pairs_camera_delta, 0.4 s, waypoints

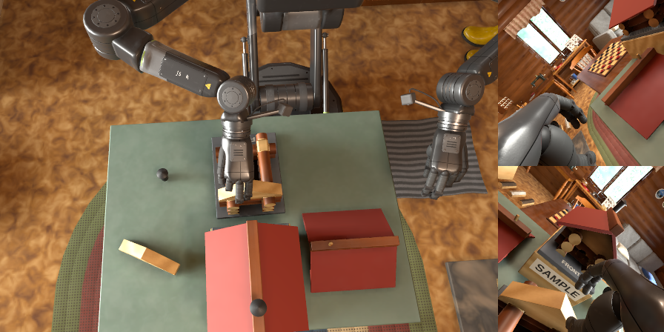R -18 44 959, -8 53 85, 7 85 -52, 42, tips 15 18 124, 24 75 125, 6 75 125, -10 40 66, -22 40 59. L 417 39 967, 2 66 75, 20 -74 64, 42, tips 14 -18 124, 24 -75 125, 6 -75 126, -10 -40 66, -21 -39 60. Base. Camera 1850, 0 -36 -93

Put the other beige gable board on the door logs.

R: position x=-147 y=+69 z=+4 rotation rx=+0.5 ry=+17.5 rz=+7.9 grip=-1 thumb thumb_x=+0 thumb_y=+0 thumb_z=+0 index index_x=+0 index_y=+0 index_z=+0 middle middle_x=+0 middle_y=+0 middle_z=+0 ring ring_x=+0 ring_y=+0 ring_z=-1 little little_x=+1 little_y=-1 little_z=+1 | L: position x=-1 y=+0 z=+0 grip=-1 thumb thumb_x=+0 thumb_y=+1 thumb_z=+0 index index_x=+0 index_y=+1 index_z=+0 middle middle_x=+0 middle_y=+0 middle_z=+0 ring ring_x=+0 ring_y=+0 ring_z=+0 little little_x=+0 little_y=+0 little_z=+0 | base forward=+0 left=+0 turn_left=+0.0
